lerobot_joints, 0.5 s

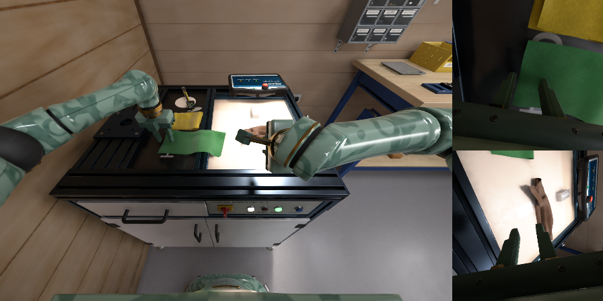R joints 96 36 -89 140 87 -125 52, 454 -115 1018, 71 0 -71, 71 0 71, 27. L joints 86 36 -78 78 115 -111 72, 581 236 919, 1 -2 -100, -7 -100 2, 37. Torso joints 295. Base. Head 0 49. Camera 162 0 1327, 66 0 -75, 0 -100 0
{"right_j1.pos": 95.9, "right_j2.pos": 36.2, "right_j3.pos": -89.0, "right_j4.pos": 139.6, "right_j5.pos": 87.0, "right_j6.pos": -124.8, "right_j7.pos": 52.5, "right_grip.pos": 24, "left_j1.pos": 86.2, "left_j2.pos": 36.4, "left_j3.pos": -77.5, "left_j4.pos": 78.0, "left_j5.pos": 115.4, "left_j6.pos": -111.1, "left_j7.pos": 72.2, "left_grip.pos": 33, "t1.pos": 294.8, "forward.pos": 0.0, "left.pos": 0.0, "turn_left.pos": 0.0, "pan.pos": 0.0, "tilt.pos": 48.7}

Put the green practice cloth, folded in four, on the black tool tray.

{"right_j1.pos": 95.8, "right_j2.pos": 36.2, "right_j3.pos": -89.0, "right_j4.pos": 139.5, "right_j5.pos": 87.0, "right_j6.pos": -124.7, "right_j7.pos": 52.3, "right_grip.pos": 24, "left_j1.pos": 85.0, "left_j2.pos": 36.3, "left_j3.pos": -77.4, "left_j4.pos": 77.5, "left_j5.pos": 114.0, "left_j6.pos": -109.8, "left_j7.pos": 71.1, "left_grip.pos": 33, "t1.pos": 294.7, "forward.pos": 0.2, "left.pos": 0.0, "turn_left.pos": 0.0, "pan.pos": 0.1, "tilt.pos": 48.7}
